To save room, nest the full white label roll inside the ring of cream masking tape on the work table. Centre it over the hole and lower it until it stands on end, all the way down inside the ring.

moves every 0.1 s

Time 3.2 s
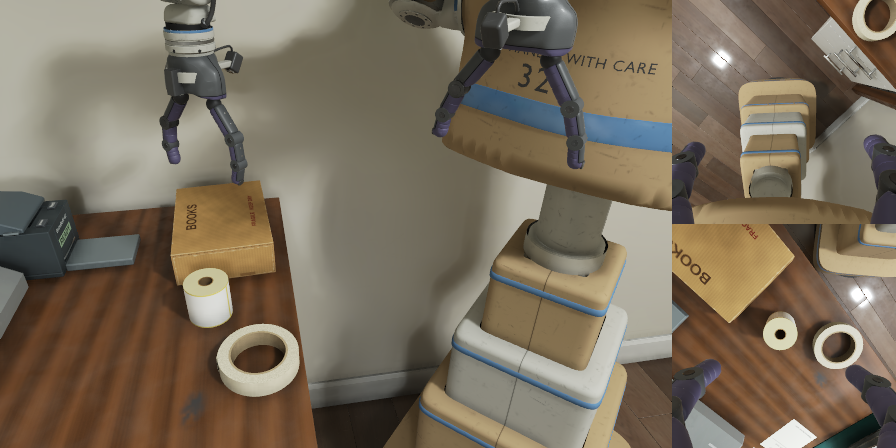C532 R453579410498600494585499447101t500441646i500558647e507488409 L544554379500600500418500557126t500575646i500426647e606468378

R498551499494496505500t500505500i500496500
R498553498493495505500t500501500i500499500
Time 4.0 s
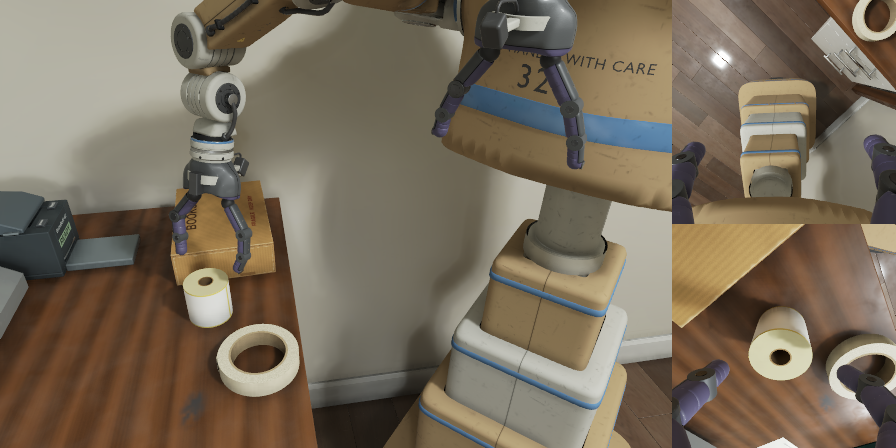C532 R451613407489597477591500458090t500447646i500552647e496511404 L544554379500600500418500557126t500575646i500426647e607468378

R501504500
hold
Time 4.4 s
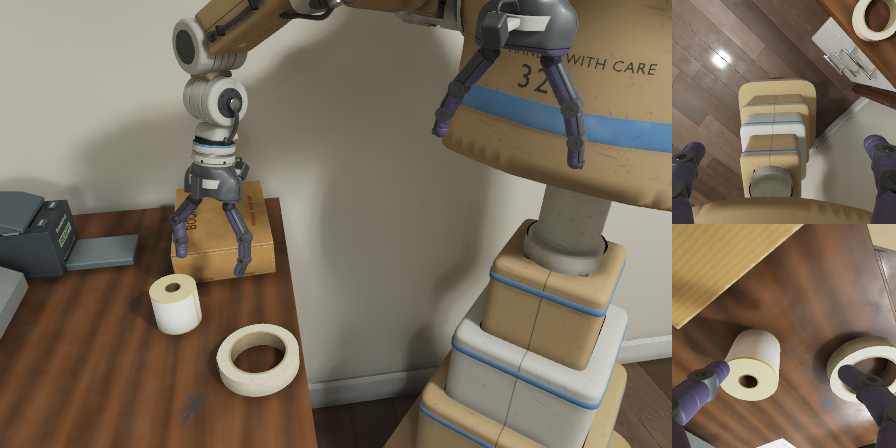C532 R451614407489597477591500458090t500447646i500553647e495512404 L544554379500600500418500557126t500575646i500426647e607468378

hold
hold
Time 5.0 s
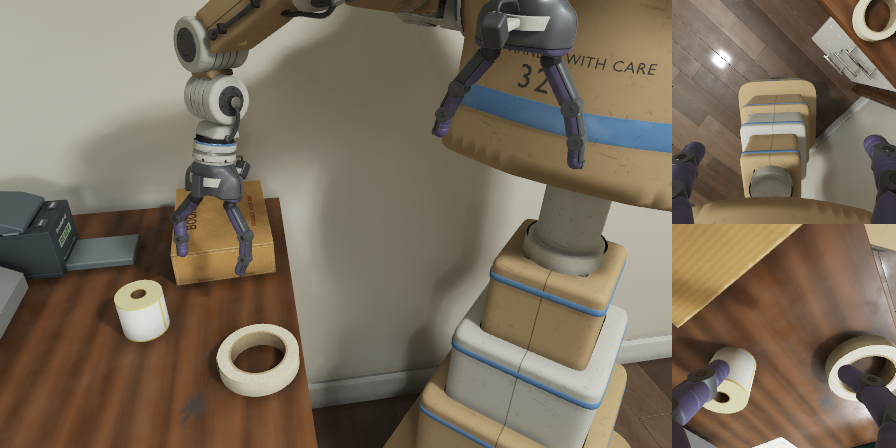C532 R451613407489597477591500458090t500447646i500553647e496511403 L544554379500600500418500557126t500575646i500426647e607468378

R493498498
R482497496
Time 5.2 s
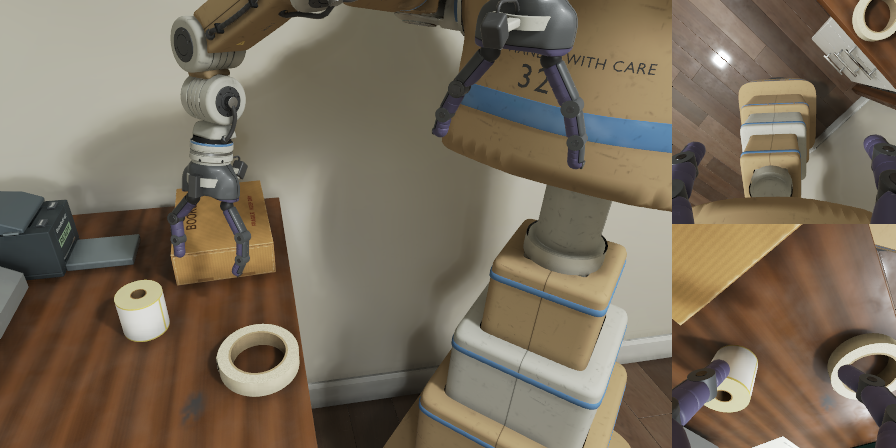C532 R449613406489597477591500458090t500447646i500553647e495511404 L544554379500600500418500557126t500575646i500426647e607468378

R468497492
R460497489
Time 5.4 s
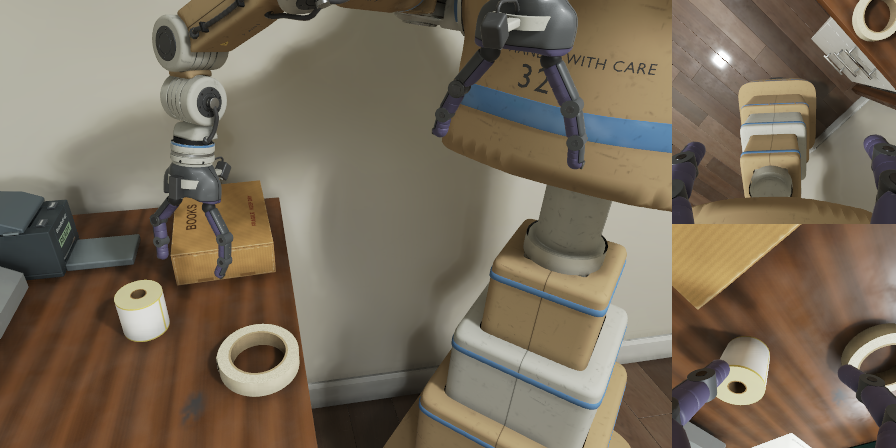C532 R442613404489597477591500458090t500447646i500553647e492512406 L544554379500600500418500557126t500575646i500426647e607468378

R458498488500500500500
R464498490
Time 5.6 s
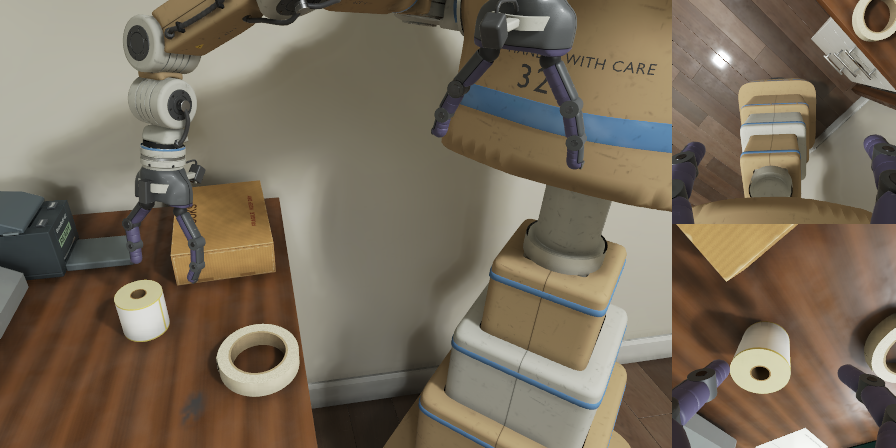C532 R433613402490597477591500459090t500447646i500553647e486514410 L544554379500600500418500557126t500575646i500426647e607468378

R474500492
R483501495
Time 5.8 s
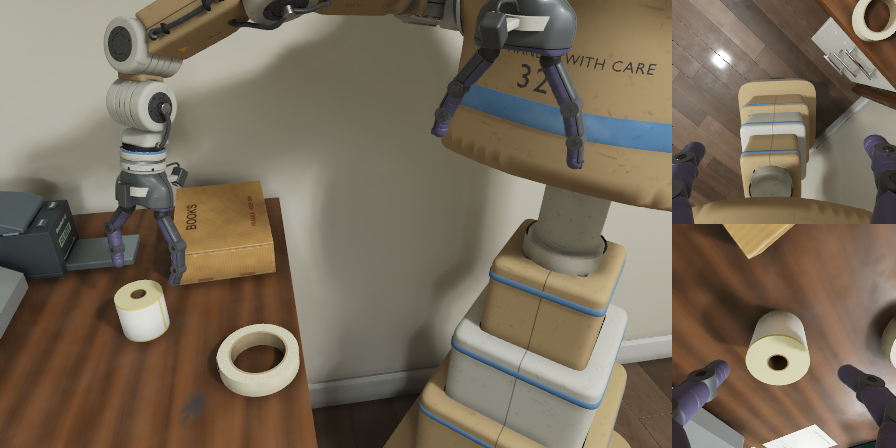C532 R428614400490597477591500459090t500447646i500553647e482516413 L544554379500600500418500557126t500575646i500426647e607468378

R493500497
hold
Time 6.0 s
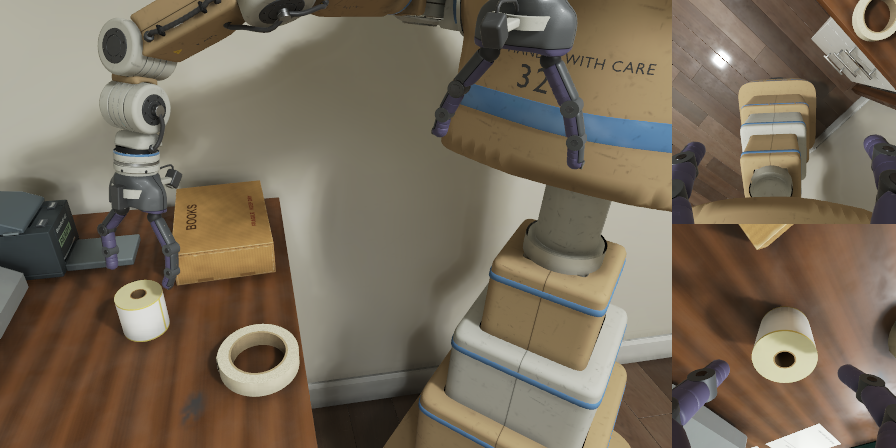C532 R426614400490597477591500458090t500447646i500553647e481517414 L544554379500600500418500557126t500575646i500426647e607468378

hold
hold
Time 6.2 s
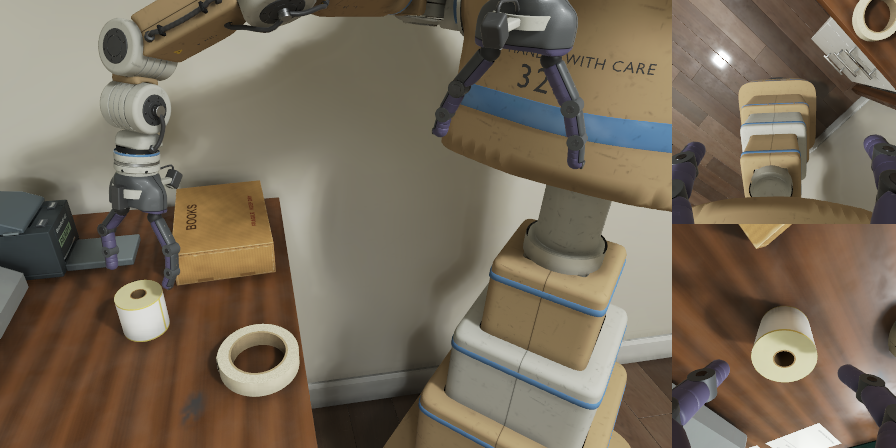C532 R427614400489597477591500458090t500447646i500553647e481517414 L544554379500600500418500557126t500575646i500426647e607468378

R501506499
R500515497
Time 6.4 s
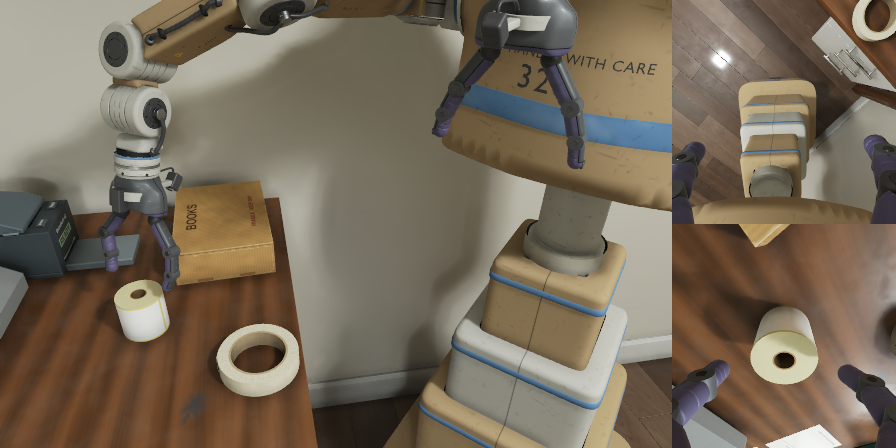C532 R426616399489597477591500458090t500447646i500553647e481518414 L544554379500600500418500557126t500575646i500426647e607468378

R500522496
R500523495499500500500t500506500i500495500
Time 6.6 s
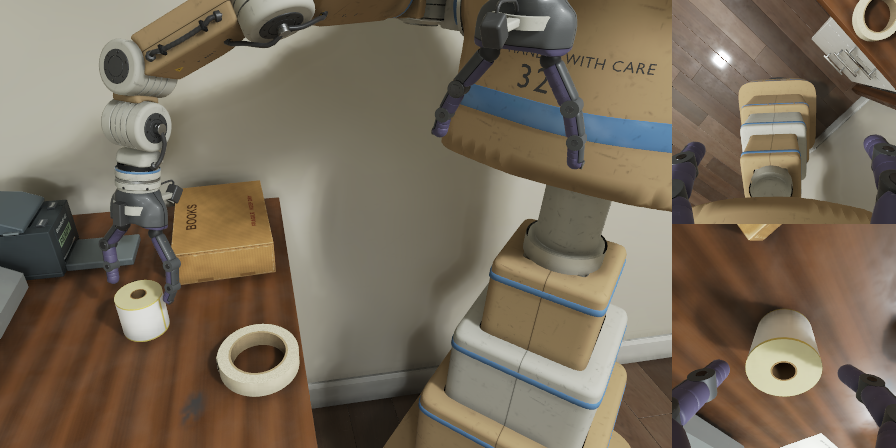C532 R426621398490597477591500458090t500447646i500553647e480522414 L544554379500600500418500557126t500575646i500426647e607468378

R501519496t500512500i500489500
R501513497i500489500
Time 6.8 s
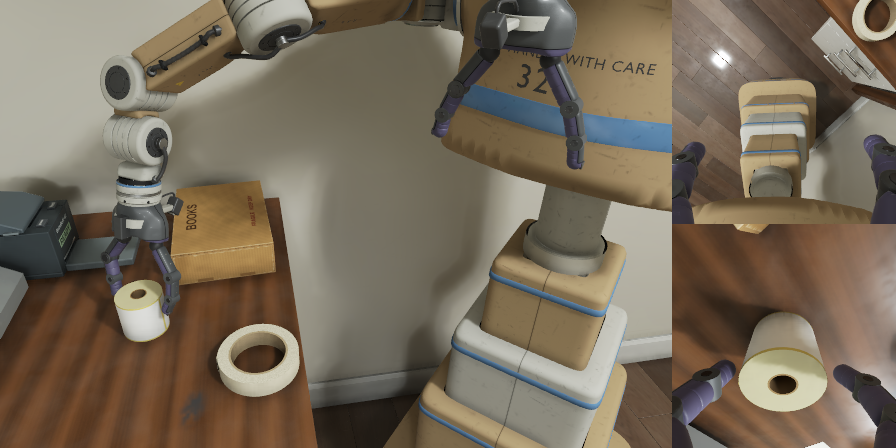C532 R426625397490597476591499458076t500454646i500547647e479525415 L544554379500600500418500557126t500575646i500426647e607468378

Rt500508500i500488500
Rt500504500i500488500
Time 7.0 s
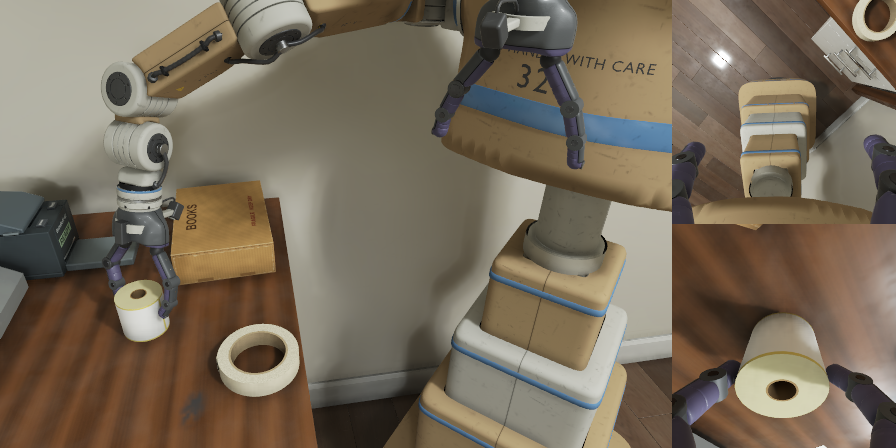C532 R426626397490597476591499458066t500458646i500541647e479527415 L544554379500600500418500557126t500575646i500426647e607468378

R502498500t500493500i500498499
Rt500499500i500493499
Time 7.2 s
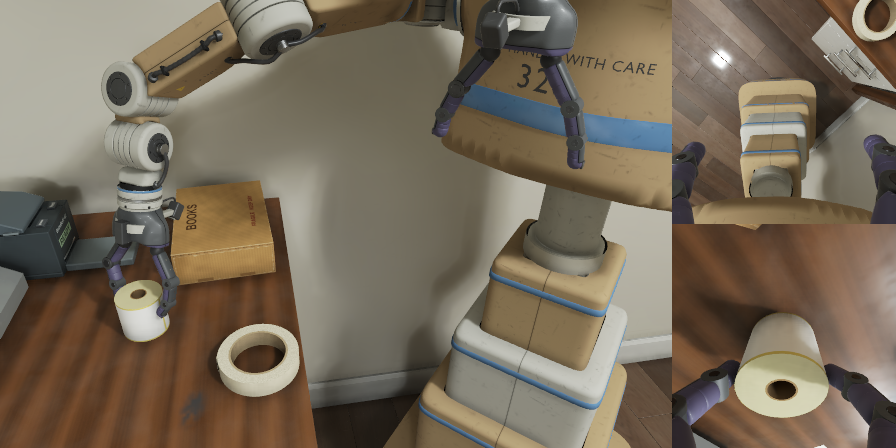C532 R426626397490596476591499458067t500455646i500539647e479527415 L544554379500600500418500557126t500575646i500426647e607468378

Rt500507500i500484497
Rt500514499i500478496
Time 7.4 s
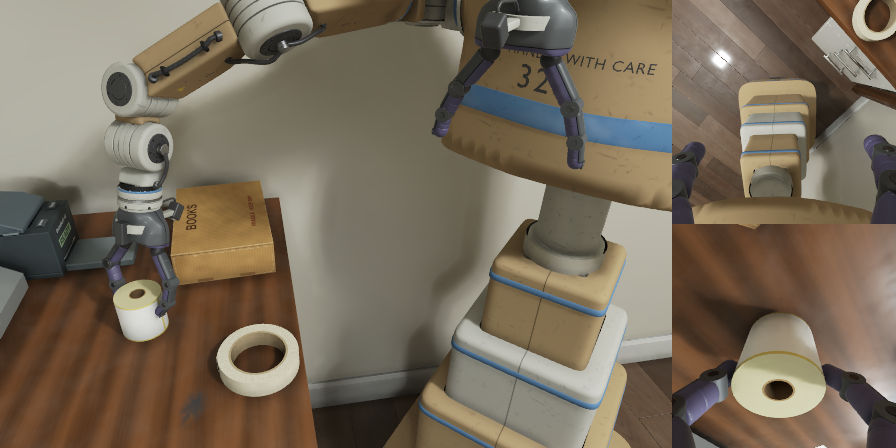C532 R426626397490596476591500458062t500457646i500535646e479527415 L544554379500600500418500557126t500575646i500426647e607468378

hold
Rt500519497i500474494
Rt500520497
hold
Rt500519497
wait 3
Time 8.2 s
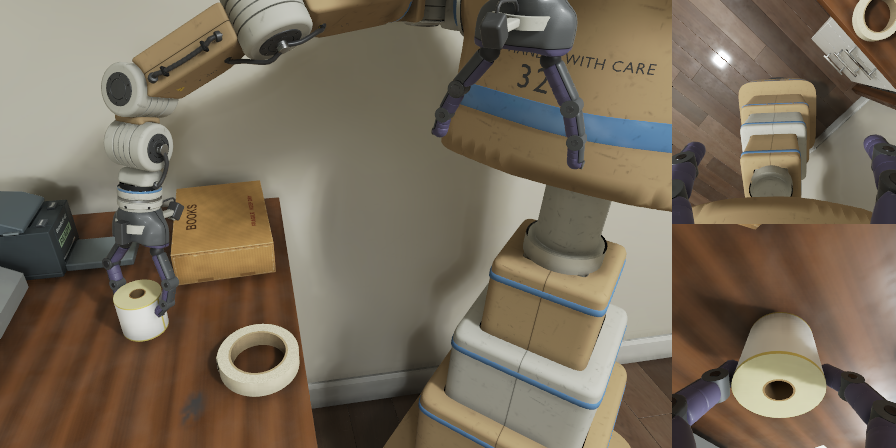C532 R426626397490596476591499458061t500458646i500535646e479527415 L544554379500600500418500557126t500575646i500426647e607468378

R501498501e495496506
Re492490510
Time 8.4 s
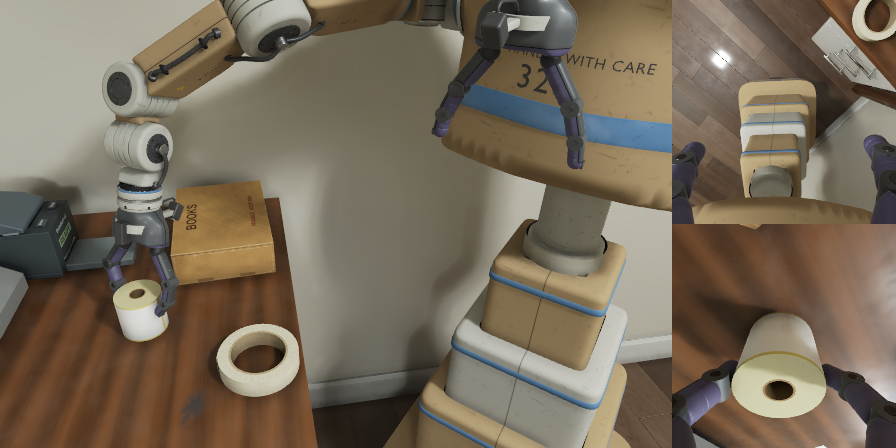C532 R426626397490596476591499458061t500458646i500535646e478526416 L544554379500600500418500557126t500575646i500426647e607468378

Re491489510
R502493500500499500500
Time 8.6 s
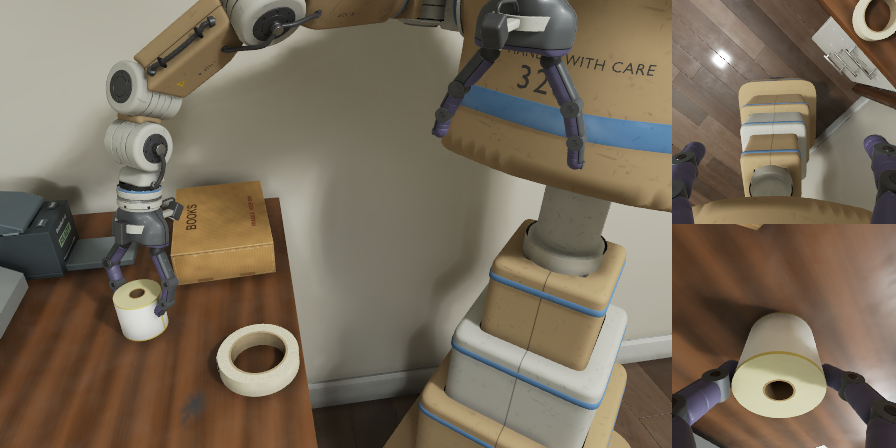C532 R426626397490597476591499458061t500458646i500535646e477523418 L544554379500600500418500557126t500575646i500426647e607468378

R502486500500497500500
R506475498500495501500
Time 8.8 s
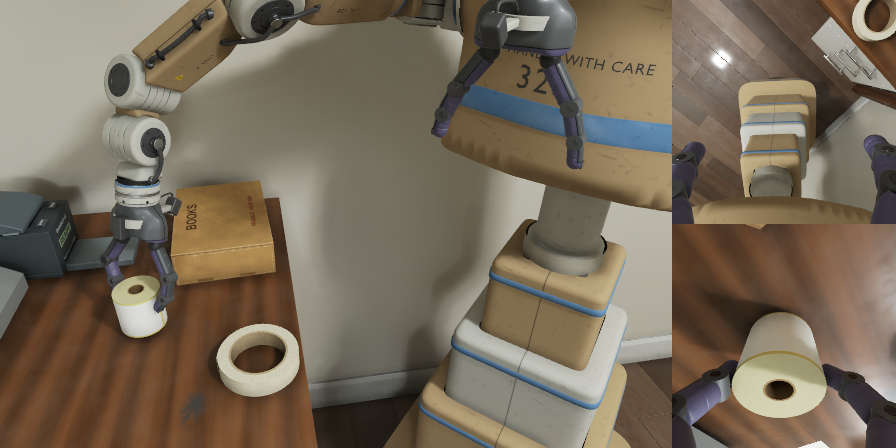C532 R426623397490596476592499461061t500458646i500535646e477521418 L544554379500600500418500557126t500575646i500426647e607468378

R512466496500493501500
R524468491500491500500
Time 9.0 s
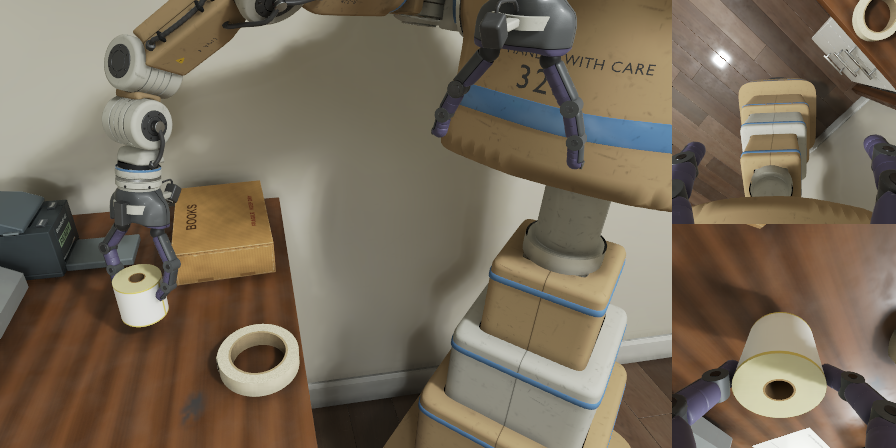C532 R429616396491596475594500466061t500458646i500535646e479516417 L544554379500600500418500557126t500575646i500426647e607468378

R536478486501491500500
R543490482501491500500
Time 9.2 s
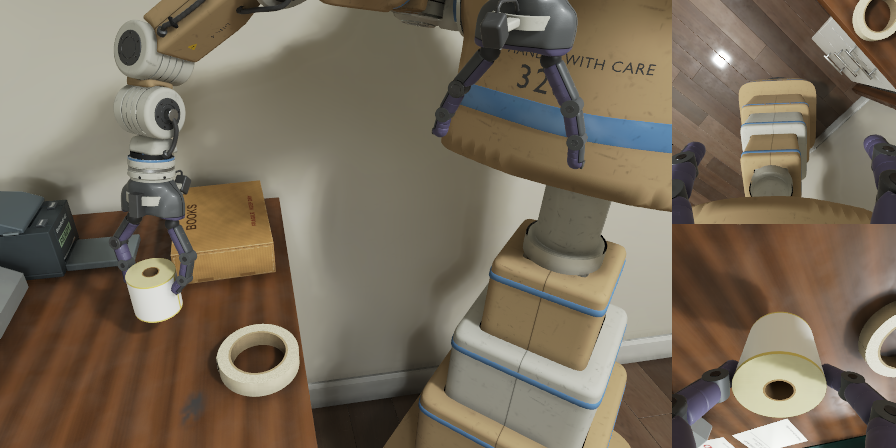C532 R437613393492597475596500472061t500458646i500535646e484511413 L544554379500600500418500557126t500575646i500426647e607468378

R546495481500491500500
R547498481500491499500
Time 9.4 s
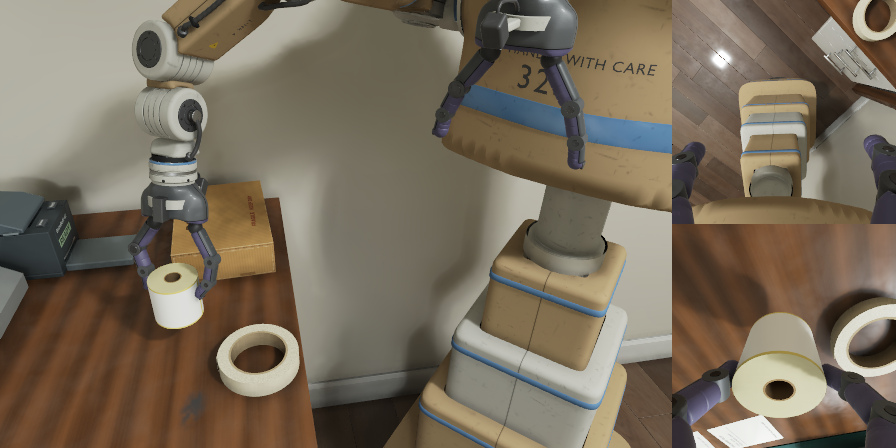C532 R446613389494596474598500478061t500458646i500535646e490509408 L544554379500600500418500557126t500575646i500426647e607468378

R548498481500491499500
R546498481500491500500
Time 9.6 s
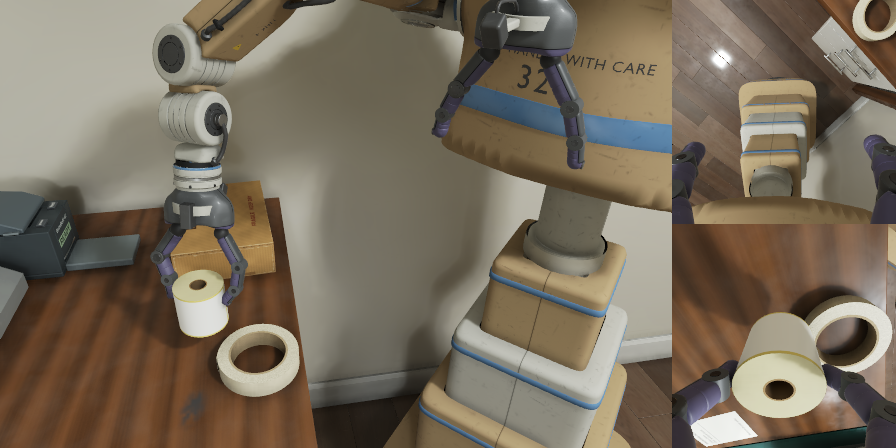C532 R455613385496596474599500484061t500458646i500535646e497508404 L544554379500600500418500557126t500575646i500426647e607468378

R545498482500491500500
R540501484500491500500
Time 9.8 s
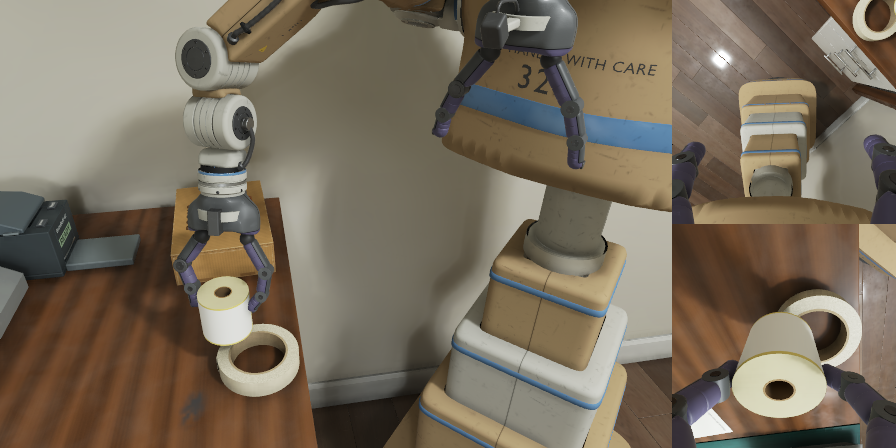C532 R464613381497596474600500491061t500458646i500535646e504507400 L544554379500600500418500557126t500575646i500426647e607468378

R534503486500492499500
R523506491500493499500 L501499501
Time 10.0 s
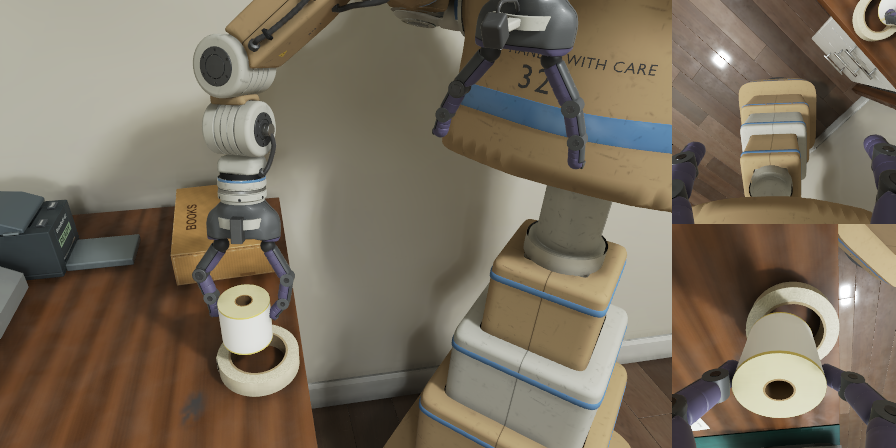C532 R471614379499597474600500496061t500458646i500535646e509507398 L544554379500600500418500557126t500575646i500426647e607468378

R513508496500494500500
R507506498500496500500
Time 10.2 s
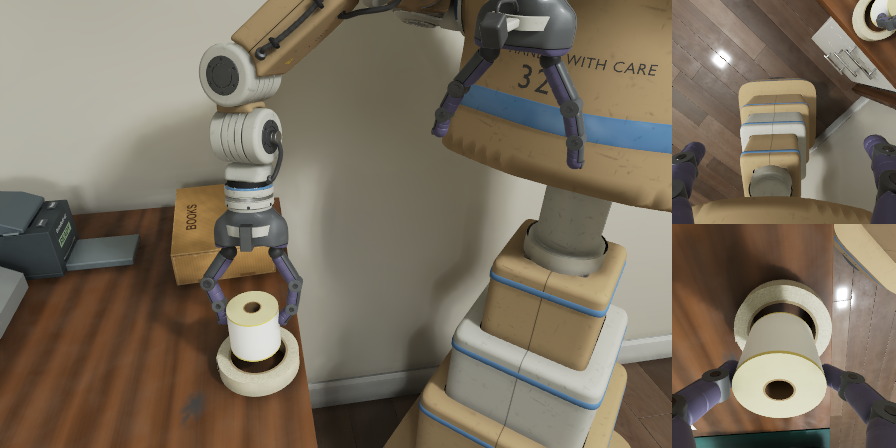C532 R473616378500597474600500500061t500458646i500535646e511509397 L544554379500600500418500557126t500575646i500426647e606468378

hold
hold
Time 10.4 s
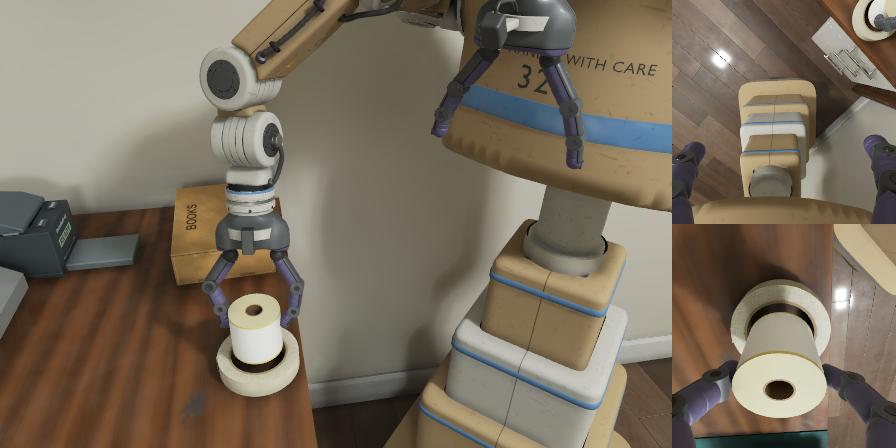C532 R473617378501597474600500501061t500458646i500535646e511509397 L544554379500600500418500557126t500575646i500426647e606468378

R501498501
hold
R501501501
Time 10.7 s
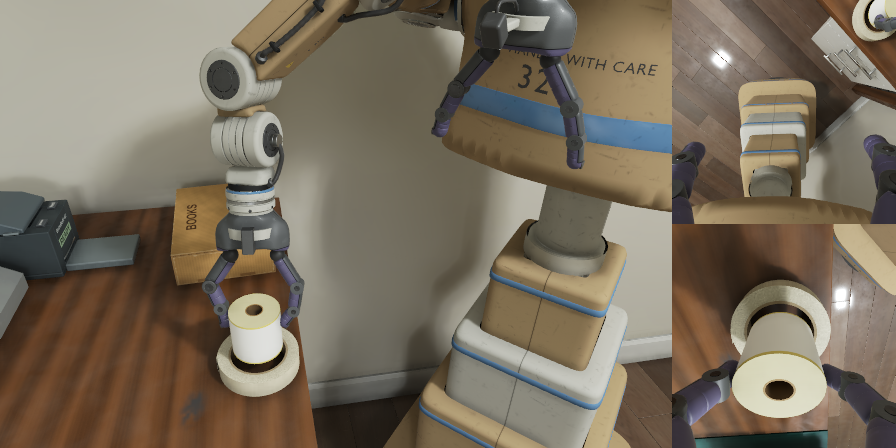C532 R473617378501597474600500501061t500458646i500535646e511509397 L544554379500600500418500557126t500575646i500426647e606468378

R500505500
R500509500
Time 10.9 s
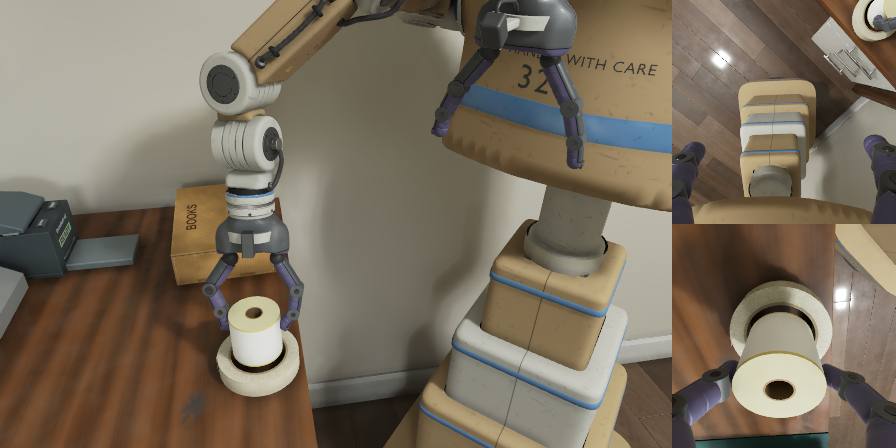C532 R472619378501597474600500501061t500458646i500535646e510510397 L544554379500600500418500557126t500575646i500426647e606468378

R501512500e494509500
R502512501e494509500
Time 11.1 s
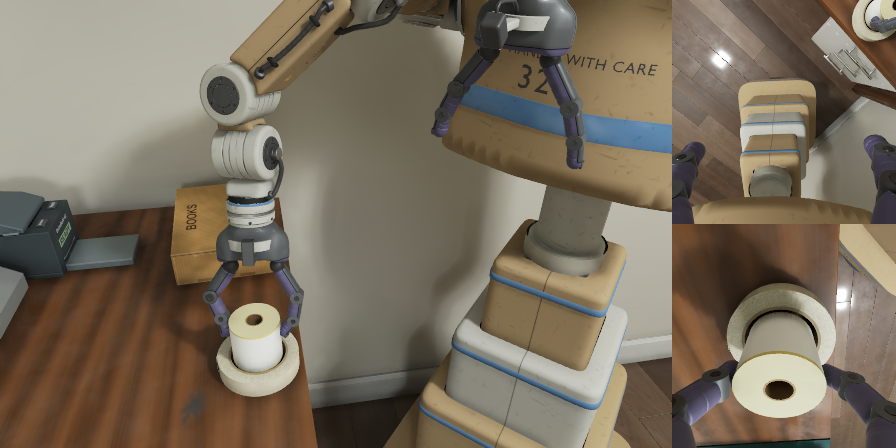C532 R473622378501597474600499501061t500458646i500535646e509512397 L544554379500600500418500557126t500575646i500426647e606468378

R502511501e495509500
R502510501
